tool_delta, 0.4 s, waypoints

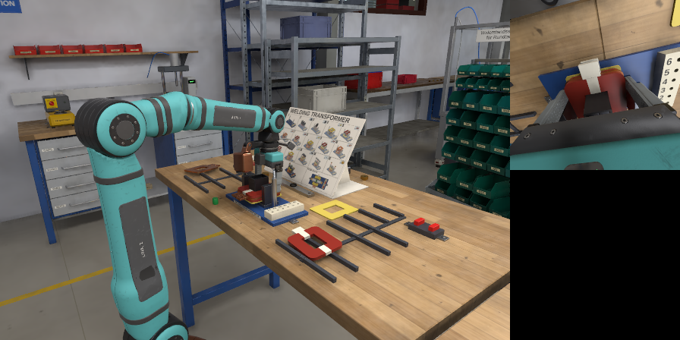R 30 435 1165, -5 100 -4, 55 -1 -83, 104. Base. Camera 495, -1 31 95, 100 3 0

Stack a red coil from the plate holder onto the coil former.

R500501501501501500506 B500500500
